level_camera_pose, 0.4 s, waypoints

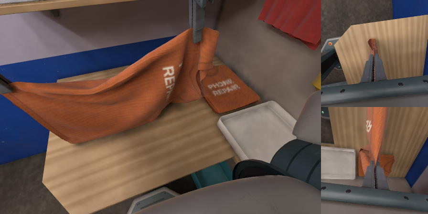R 104 197 412, 20 96 22, -34 -14 93, 4. L -374 237 246, 0 99 12, -34 -12 93, 4. Base. Head -20 52. Camera 1405, 0 79 61, 100 0 0
R526549353520596522466486593004 L406559312500599512466488593004 B500500500 E500500

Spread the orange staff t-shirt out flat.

R525532346520597515466492594001 L405538303500600507465494594001
